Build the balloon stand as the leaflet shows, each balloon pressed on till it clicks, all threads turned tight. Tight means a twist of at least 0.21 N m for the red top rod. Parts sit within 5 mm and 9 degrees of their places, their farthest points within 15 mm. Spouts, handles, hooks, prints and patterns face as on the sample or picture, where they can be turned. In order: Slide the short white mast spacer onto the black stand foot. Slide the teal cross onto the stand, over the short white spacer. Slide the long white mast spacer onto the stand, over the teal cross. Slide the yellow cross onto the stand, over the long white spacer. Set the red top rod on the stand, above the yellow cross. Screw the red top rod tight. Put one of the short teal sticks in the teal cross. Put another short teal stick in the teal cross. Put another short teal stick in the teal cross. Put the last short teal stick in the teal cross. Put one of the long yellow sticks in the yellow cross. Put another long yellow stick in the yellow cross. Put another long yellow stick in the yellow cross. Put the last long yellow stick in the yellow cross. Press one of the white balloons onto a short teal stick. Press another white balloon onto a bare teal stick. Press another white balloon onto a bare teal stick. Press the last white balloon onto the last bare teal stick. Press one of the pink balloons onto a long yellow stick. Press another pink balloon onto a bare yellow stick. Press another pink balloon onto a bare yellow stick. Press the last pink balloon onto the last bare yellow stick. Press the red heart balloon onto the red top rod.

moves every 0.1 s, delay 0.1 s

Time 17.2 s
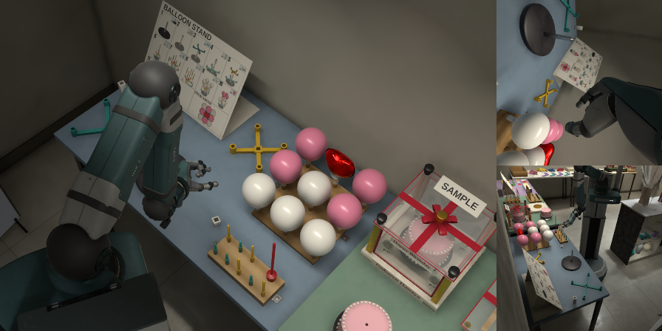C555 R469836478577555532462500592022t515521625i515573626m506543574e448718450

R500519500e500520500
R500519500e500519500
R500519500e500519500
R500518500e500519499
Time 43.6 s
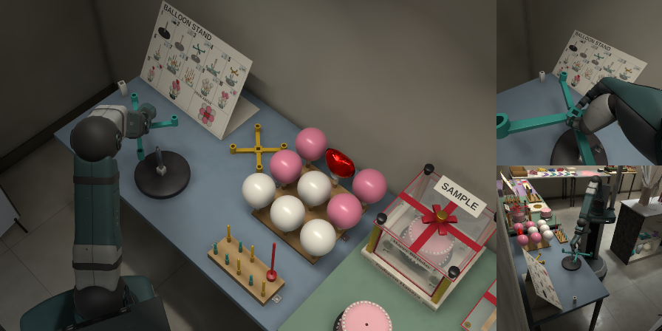C555 R416848532467592520551500586010t518529624i518563626m507545563e418738434

R528489475499505500500t501524491
R522498481499504500500t505530488i496470485
R516505487500503500500t510540480i499460476
R511513492500502500500t511542478i501458474
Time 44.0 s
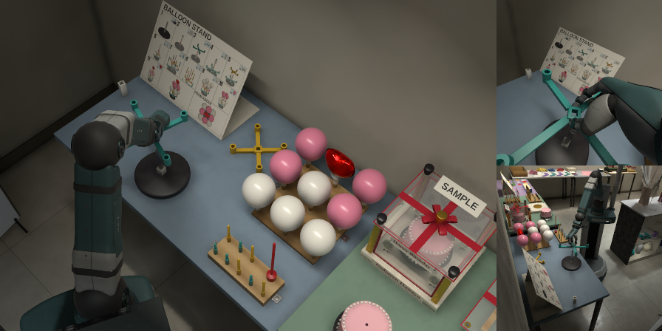C555 R425846524468592522557500582009t513530624i518563626m507545563e421734428

R506519495t511541479i506460477
R503517497t508537482i506464481
R502512499t506534485i506468484
R501506500500500500500t502530488i506471487
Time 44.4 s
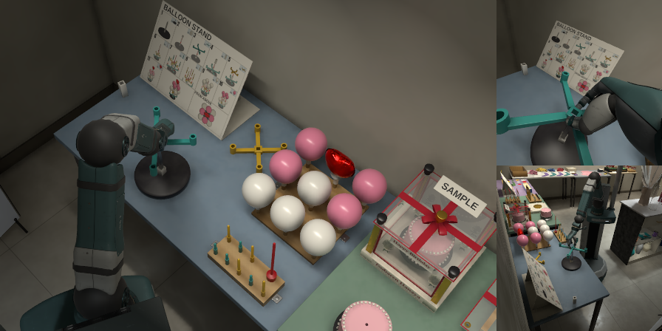C555 R427853523469592522557500582010t521529624i515563625m507545563e422737431

Rt500528489i505473488
Rt499526490i505475489
Rt498525491i504475490
hold
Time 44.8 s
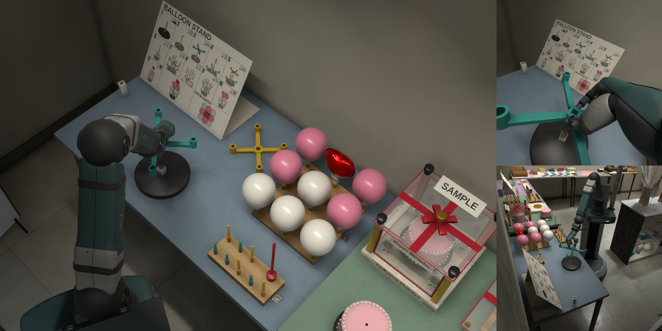C555 R427854523469592522557500582010t520529624i515563625m507545563e422737432

R500500499500498498500t499527490i505473489
R500500499501496496500
R499500500502494494500
R499500500502492492500t501529489i505471487
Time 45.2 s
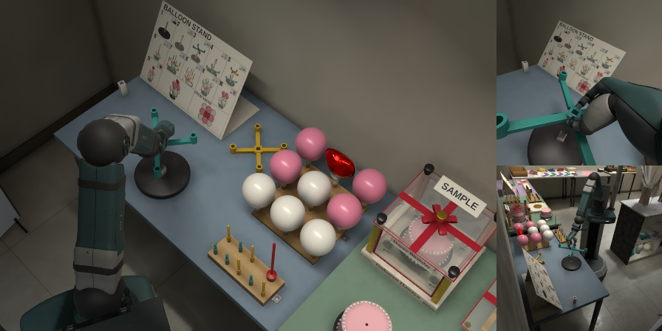C555 R427854523472594522553496585010t518529624i516563625m507545563e422737432

R499500499501492493500
R499500499501495495500
R499500500501497497500
hold
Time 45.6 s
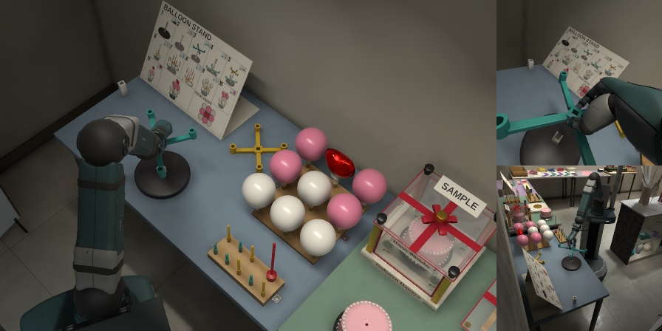C555 R427854522478595521545491589010t518529624i515563625m507545563e422737432

R500499500500500500500
R500499500
hold
R500500500500502502500t500528489
R500500500500504504500
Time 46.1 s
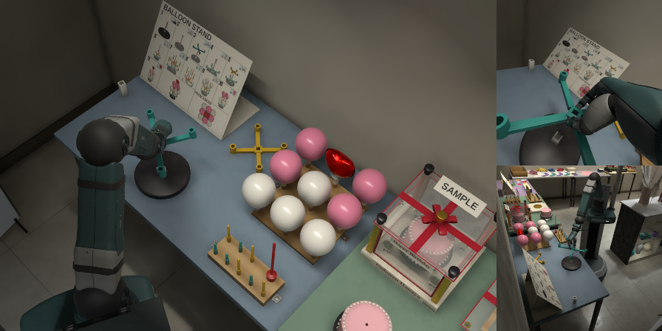C555 R427854522477595522547491588010t517529624i515563625m507545563e422737432

R501499500500506505500
R501499500499505505500
R500499501499503503500
hold
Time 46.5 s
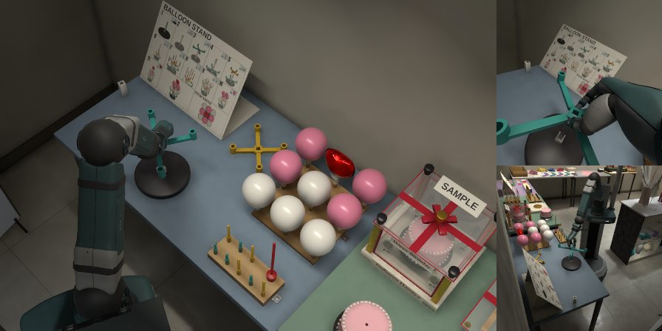C555 R427854523473594522552495585010t516529624i515563625m507545563e422737432

R500500500
hold
R500500499501501501500
R501502499501503502500
R501504499500504504500
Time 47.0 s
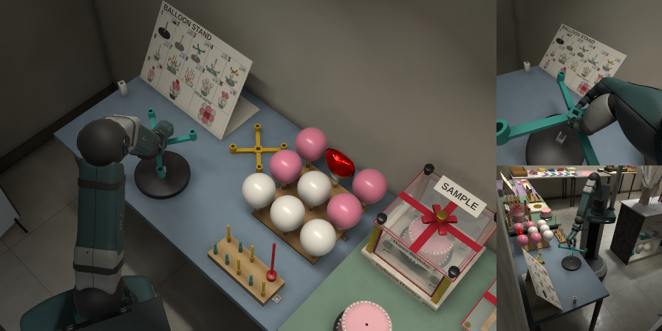C555 R427854522472593524554495584010t516529624i515563625m507545563e422737432

R500505500500503503500
R500505500
R500505500
R500505500
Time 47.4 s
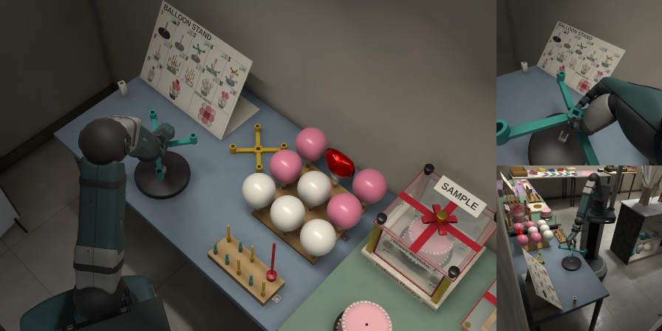C555 R427857522470592524556497583010t516529624i515563625m507545563e423738434

R500505500
R500505500
R500505500
R500506500
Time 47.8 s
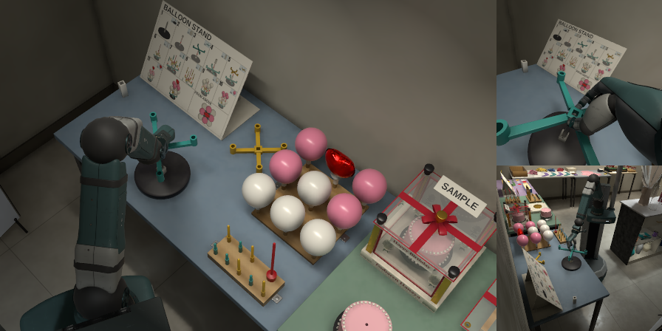C555 R427859523470592524556496583010t516529624i515563625m507545563e423740435

R500506500
R500505500
R501504499
hold
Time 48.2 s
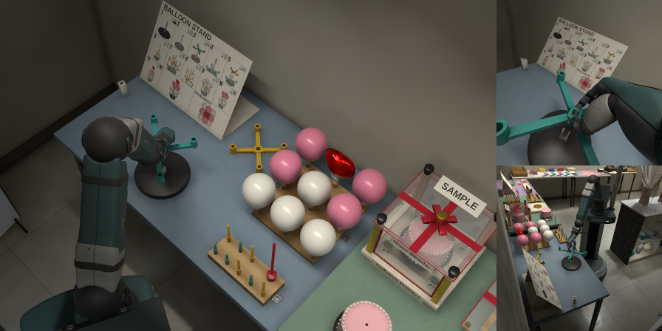C555 R427861522470592524556496583010t516529624i515563625m507545563e423741437

R500501500
hold
hold
R500504500
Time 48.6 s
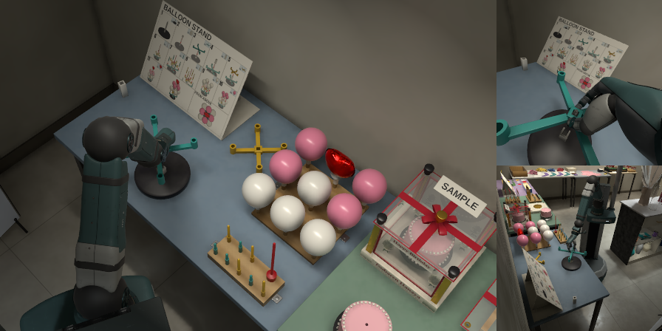C555 R427862523470592524556496583010t516529624i515563625m507545563e423741437

R500510499
R500519500
R500525500
R500528500
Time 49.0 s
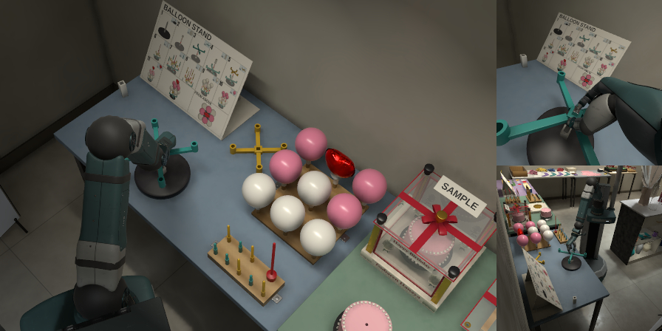C555 R427869522470592524556497583010t516529624i515563625m507545563e424746442

R500529500
R500526499
R500521499
R500515499
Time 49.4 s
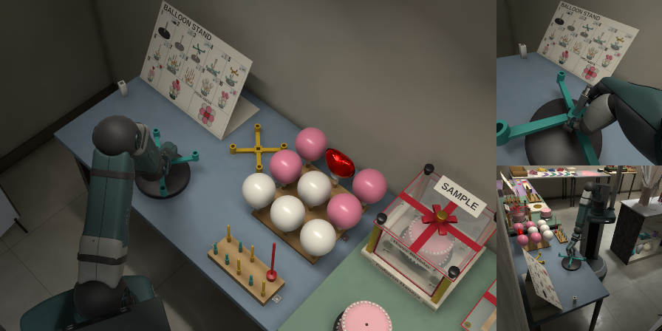C555 R427880522470592524556497583010t516529624i515564625m507545563e425754448

R500510500
R500505500
hold
hold
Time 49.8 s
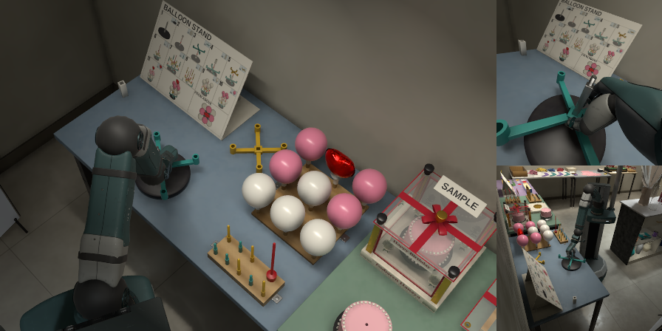C555 R427883523470592524556496583010t516529624i515564625m507545563e425756450

Rt500522493i504477492
R500500499t500508498i501492498
R500499499t500499500i500501500
R501498500t500497500i500503500
R501494500t500495500i500504500
R500487500t500488500i500511500m500499505
